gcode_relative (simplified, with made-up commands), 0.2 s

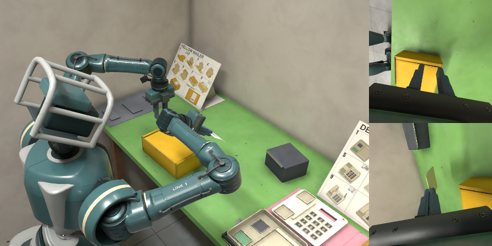R 530 -66 994, 82 -8 -57, -57 5 -82, 0. L 502 186 956, -1 -1 -100, 100 -5 -1, 28. Base. Camera -250 -874 1816, 52 63 -57, 77 -64 0

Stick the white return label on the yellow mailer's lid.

T1 G91 G1 X-25.2 Y34.2 Z-1.5 A-0.1 B-0.1 C1.2 S0.0
